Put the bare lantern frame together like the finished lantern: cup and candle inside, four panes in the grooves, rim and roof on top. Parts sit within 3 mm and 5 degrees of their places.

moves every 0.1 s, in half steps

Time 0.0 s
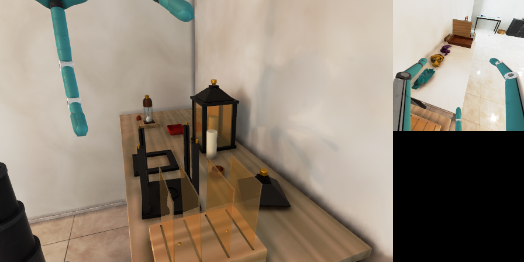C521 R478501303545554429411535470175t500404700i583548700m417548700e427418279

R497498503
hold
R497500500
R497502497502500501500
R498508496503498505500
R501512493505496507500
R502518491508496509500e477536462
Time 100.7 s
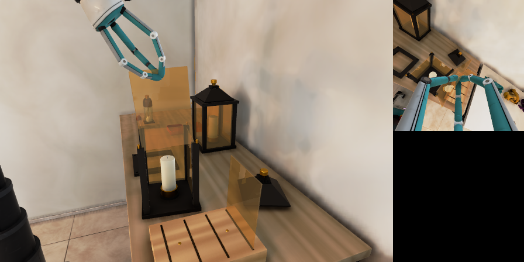C521 R479517389560579515535491407000t500493699i502504698m495502699e452453292

R509502505498500506500e498506490
R507504504498500506500e498506493
R506504502t501526489m532482481
R503504503t501526489
R500500503t501525489
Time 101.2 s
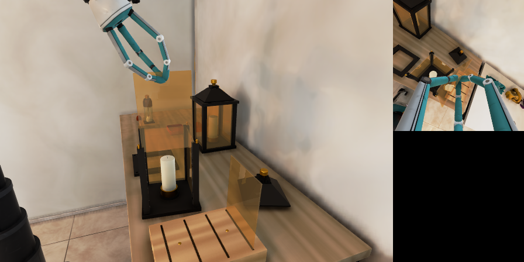C521 R481518389556581514536491407000t500493699i502504698m495502699e452453292

Rt501525489
Rt501525489
Rt501525489
Rt501525489
Rt501525489
R496502502t501525489
R496508502t501525489
R496522502t501525489
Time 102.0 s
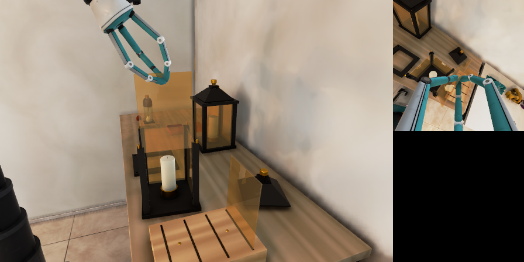C521 R482519390556581514536491407000t500493699i502504698m495502699e453454293

R496540502499500502500t501525489
R499562502t501525489
R499578502500500503500t501525489
R497590503500500506500t501525489e514532502
R497594503499498507500t501525489
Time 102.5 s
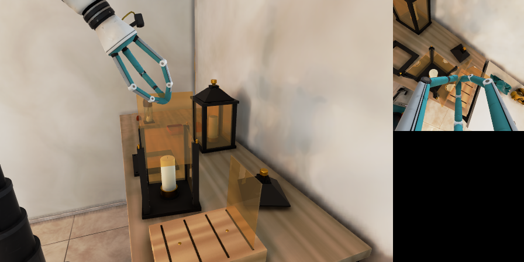C521 R482533390555582514536492407000t500493699i502504698m495502699e456458294

R497598503496498510500t501525489
R499598504497500513500t501525489
R500596503497500513500t501526489
R500590503498500511500t501526489e516534509
R499580502498500511500t501525489
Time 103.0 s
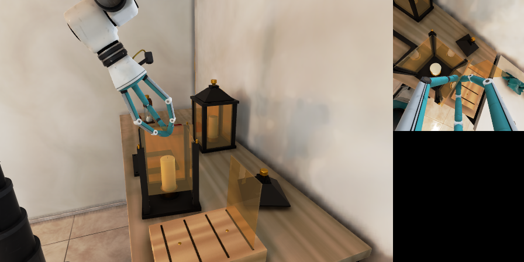C521 R482554390548587512537493407000t500493699i502504698m495502699e461465298

R497564503t501525489
R497548503500500506500t501525489
R496534502t501525489
R496520502t501525489
R496510502499500502500t501525489
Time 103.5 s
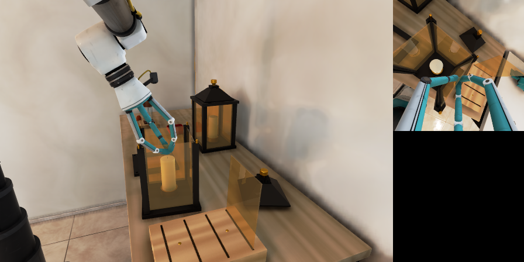C521 R482565390544589512537494407000t500493699i502504698m495503699e463469300

Rt501525489
Rt501525489
R497498500t501525489
Rt501525489
Rt501525489
Rt501525489
Rt501519492i478485488m525486487
R497498500t500507498i492495497m509495497
R497498497t500499500i501500500m499500500
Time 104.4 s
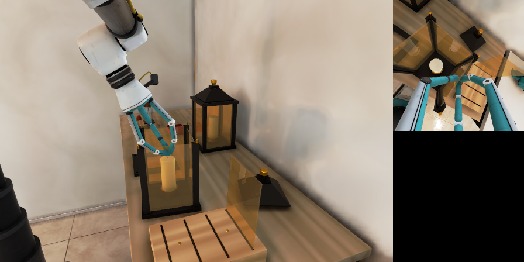C521 R482566390544589511537494407000t500493699i503504699m495503700e463469301

Rt500499500i501500500m499500500
Rt500499499i501500499m499500499
Rt500499499i502501499m499501499
Rt500495500i506503500m495503500
Rt500491500i509504501m493504500
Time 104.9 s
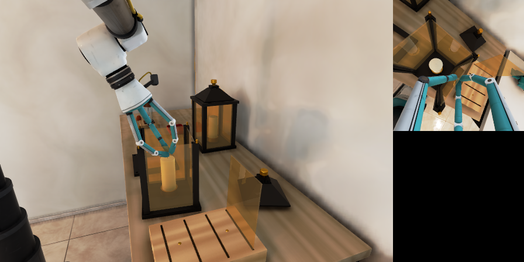C521 R482566390543589511537494407008t500488699i507506698m491505699e463469300

Rt500494500i508502501
R499496502t500499500i504500501
R499492502t500499500i504501500m497502500
R499482502501502498500
R501466498502508494500i502501500
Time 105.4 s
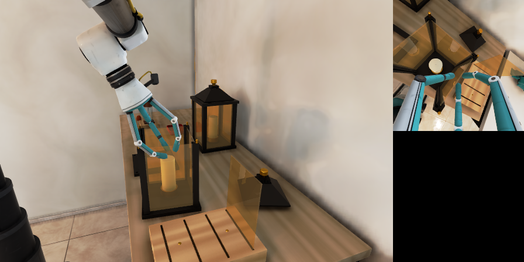C521 R482565390544589511537494407024t500481699i516509699m484509699e463469300

R507450495504514493500
R519436490506526487500e488478490
R531430482509538481500e490474494
R544434477511548475500
R549444474512556471500
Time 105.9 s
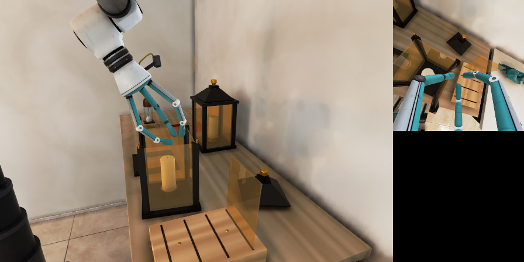C521 R488553387554584506517496401025t500481699i517510699m484509699e461465300

R553458475512560471500
R555468476514564472500
R554478478512566476500e522494548
R552484479513566479500e522496554
R552488479509568484500
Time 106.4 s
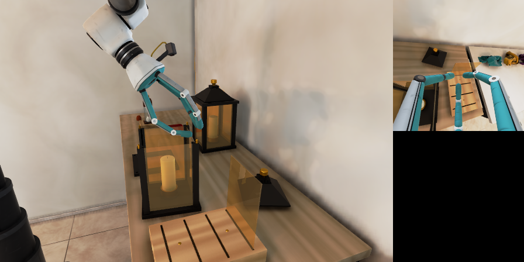C521 R501546380566573485471507405025t500481699i517510699m484509699e465462309

R555492479508568488500
R559494477505570494500
R563500476501570498500
R569508475497570503500
R575518472493568508500
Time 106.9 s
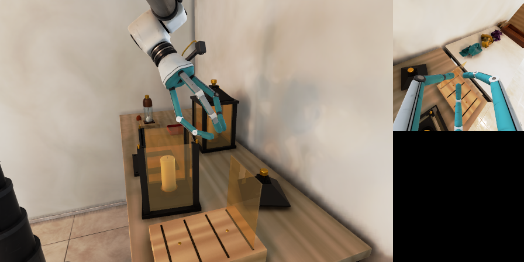C521 R514546373554572455428511431025t500481699i517510699m484509699e470465322

R575532472494562510500
R569542472494556510500
R554546478492544509500
R538544483493532508500
R522534490495518503500
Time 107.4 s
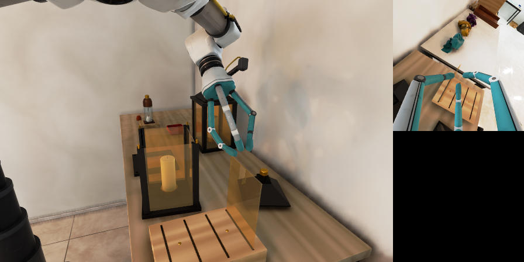C521 R526555367526572435407501464025t500481699i517510699m484509699e474473336

R510522495497510500500
hold
hold
hold
hold
R496502502i499500500m501500500
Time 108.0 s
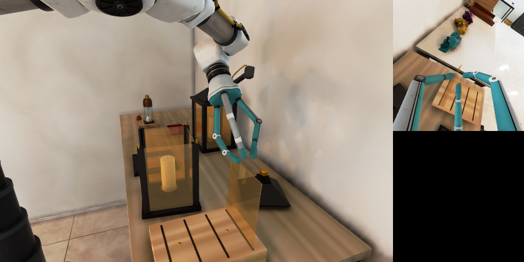C521 R528558366523571433405500468025t500481699i517510699m484509699e475476338

R496510502t500504499i494496498m506497498
R494522500500498500500t500501500i498499500m501499500
R494532500t500503501i498499501m502499501e502514504
R494536500t500502500i497498500m503498500e502516504
R496536502500498500500t500510497i487492495m513492495e502516507
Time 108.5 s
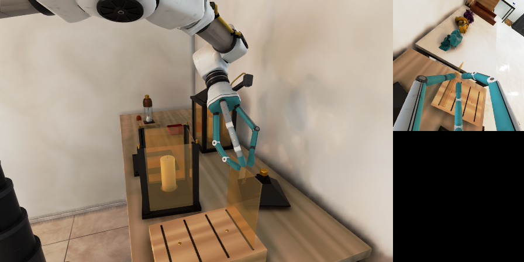C521 R527563366523571433406500467016t500485699i512507699m488507699e475478339

R496530502t500502499i498499499m502499499
R496526502t500498502i504503502m495503502
Rt500496502i507504503m492504503
R499506502t500500501i500500501m499500501
R497500500t500505500i496498500m503498500
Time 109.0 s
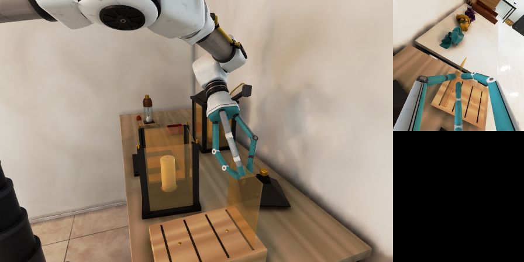C521 R527568366524571433406500467015t500486700i512507699m488507699e476480340

R494498500m504498500
R493498499t500505500i496498500m504498500
R491496498t500505500i496498500m504498500
Rt500501500i496497500m504498500
Ri501499500m504497500
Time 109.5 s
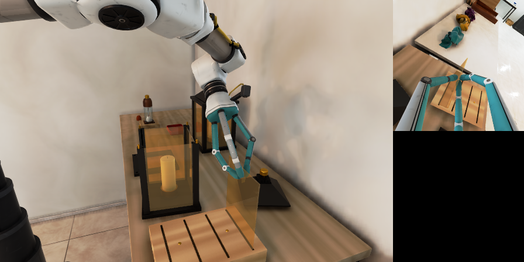C521 R526568366524571434406500466004t500491700i506505700m493505700e476480339

Rm505496500
Rt500506498i494496498m504497498
Rt500513495i485491494m512492494
Rt500519492i478487489m519488489
Rt500519492i478486489m522487488
hold
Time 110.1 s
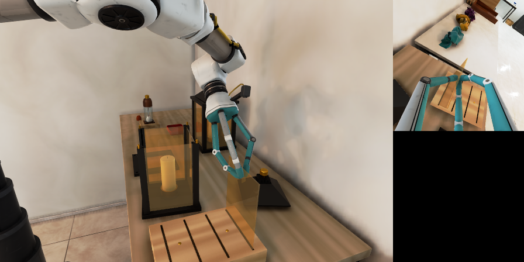C521 R526568365524571434406500467000t500493699i504503699m496503699e476480339

R496496502
Rm520487489
R496494502t500525489i471481483m529482483
R496490502t500527488i469480481m531481481
R496480502i469480481
R496466502i468480481
R497450500
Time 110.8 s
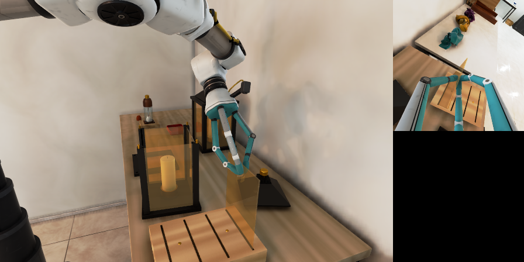C521 R526565365524571434406500466000t500493699i504503699m496503699e475479339

R497434500
R497416500
R496400502
R493386505497502500500e487438497
R491374508e483426504
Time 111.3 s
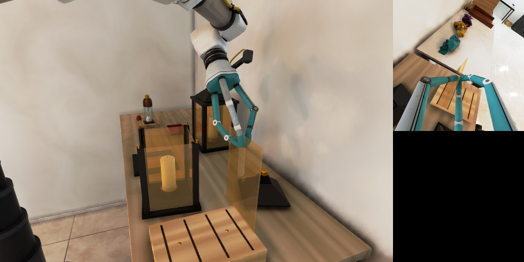C521 R526546365523571433406500467000t500493699i504503699m496503699e474470336

R485366511e479418509
R477366514496504499500e474414515
R467370519e473418519
R457378529496504499500e471420528
R443388538494506500500e470426535
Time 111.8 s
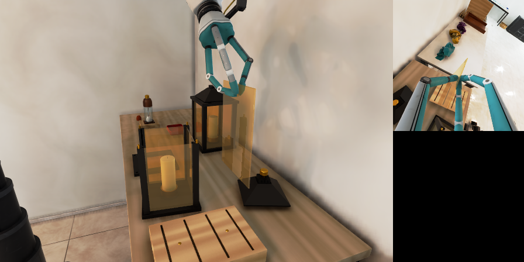C521 R521520369523569431405500469000t500493699i504503699m496503699e468452339

R431400546493506499500e465424546
R419412554493506499500e459422554
R408424561493506499500e454422563
R400438567493506499500e450428570
R393454572494508500500e449436575
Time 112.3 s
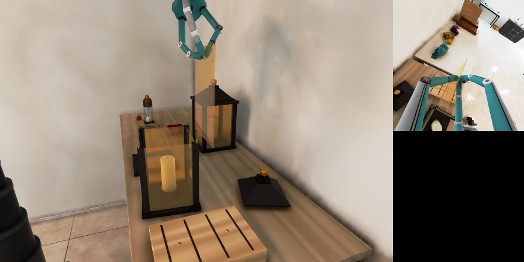C521 R502503381520566427404499472000t500493699i504503699m496503699e459435351

R389468573494508500500e450446576
R386480576494506500500e452458577
R385492575494506500500e457470577
R386502573496506499500e462482575
R392512570496506499500e470492572
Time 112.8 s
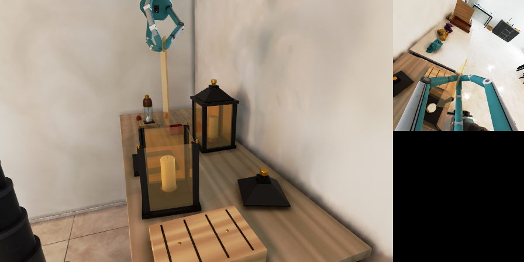C521 R479501396517563424403499477000t500493699i504503699m496503699e448425367

R401522565e478504565
R413526557497504500500e486512559
R427530548e491516550
R440528538499502502500e495516543
R451526529499502502500
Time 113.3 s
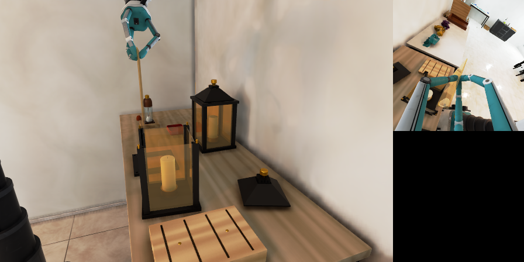C521 R463507406516561423402498478000t500493699i504503699m496503699e444427380

R466520521
R477514514
R488508508
hold
hold
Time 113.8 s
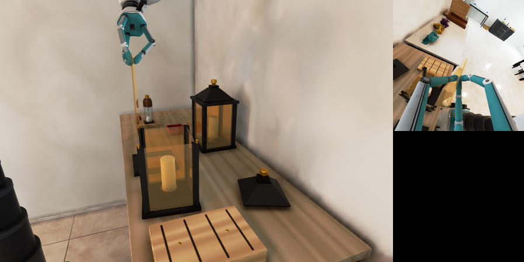C521 R459510408515561422402498479000t500493699i504503699m496503699e444428383

hold
R496498502
hold
hold
hold
